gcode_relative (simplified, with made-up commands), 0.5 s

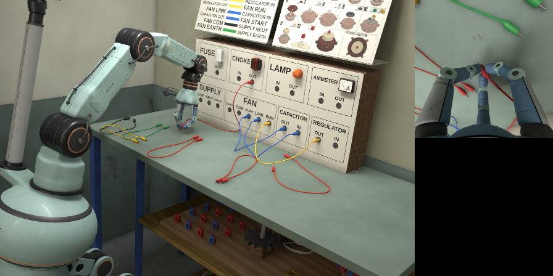R 515 82 35, -23 -3 -97, 96 14 -23, 9, tips 0 -13 145, 11 5 145, -11 5 145. Base. Camera -693 -1259 630, 67 66 -34, 72 -69 7

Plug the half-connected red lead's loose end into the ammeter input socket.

G91 G1 X-0.2 Y0.0 Z4.9 A0.0 B0.1 C-0.3 S0.0
M100 (thumb) 0.0 4.5 -1.6
M100 (index) -5.9 -2.9 -3.5
M100 (middle) 6.2 -2.3 -3.4
